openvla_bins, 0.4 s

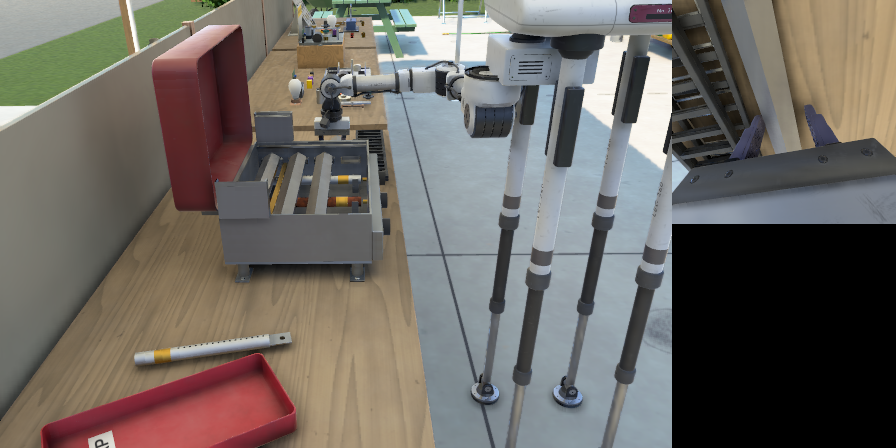R -10 -226 1872, 2 89 46, -100 1 3, 56. Base. Camera 674, -3 -89 -45

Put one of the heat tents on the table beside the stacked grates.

125 128 128 128 128 128 129 128 128 128
